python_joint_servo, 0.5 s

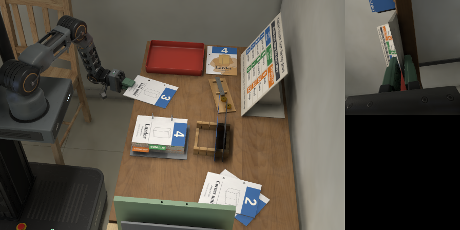R joints -66 79 89 84 -89 -102, 407 325 4, 95 -30 0, 0 0 -100, 11. Torso joints 519. Base. Camera 775 -1217 1464, -8 68 -73, 99 12 0
arm.servo_j([-1.157, 1.382, 1.560, 1.462, -1.546, -1.772])
arm.gripper.move(0.011)
torso.move(0.519)
base.move(0.000, 0.000, 0.000)

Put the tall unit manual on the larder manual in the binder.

arm.servo_j([-1.157, 1.358, 1.579, 1.461, -1.545, -1.776])
arm.gripper.move(0.000)
